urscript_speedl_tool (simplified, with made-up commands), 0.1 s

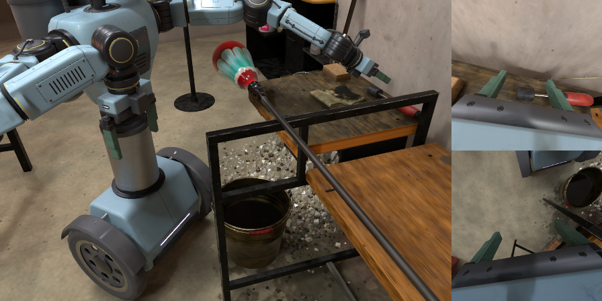R -223 430 696, 0 100 0, 50 0 87, 110. L 485 535 1201, 78 58 24, 31 -1 -95, 81. Camera 1230, -3 56 83, 100 6 0

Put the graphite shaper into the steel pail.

right: speedl(in_tool([0.000, 0.000, 0.000, 0.00, 0.00, 0.00]), a=5)
right: rq_move(0)
left: speedl(in_tool([-0.040, 0.030, 0.047, -0.07, 0.00, 0.05]), a=5)
left: rq_move(74)
